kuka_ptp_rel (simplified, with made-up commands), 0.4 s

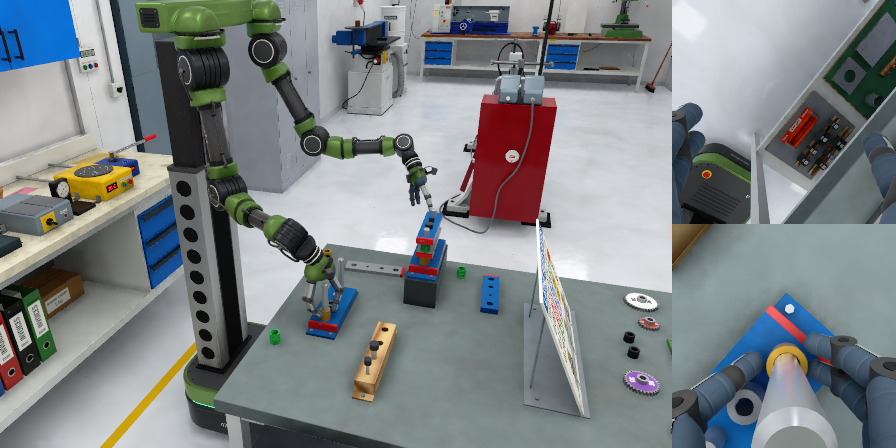R joints 32 5 88 36 -70 88, 530 -449 920, 23 -27 -94, -69 -72 4, 31, tips 0 -25 145, 12 24 147, -12 24 147. L joints 7 21 75 42 -66 107, 686 218 979, 25 -4 -97, 56 -81 18, 123, tips 0 71 146, 12 -69 147, -12 -69 147. Torso joints 783. Base. Camera 943 -1575 1760, -29 85 -43, 95 31 -1

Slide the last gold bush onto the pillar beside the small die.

R: PTP_REL {A1 -0.07, A2 0.54, A3 8.36, A4 -1.44, A5 -7.28, A6 5.35}
R: GRIP(31.4)
L: PTP_REL {A1 -4.76, A2 -10.98, A3 11.75, A4 4.63, A5 -1.67, A6 -10.88}
L: GRIP(88.4)
L: SET_thumb({thumb_x 0.0, thumb_y -12.4, thumb_z 0.3})
L: SET_index({index_x 0.0, index_y 12.8, index_z 0.3})
L: SET_middle({middle_x 0.0, middle_y 12.8, middle_z 0.3})
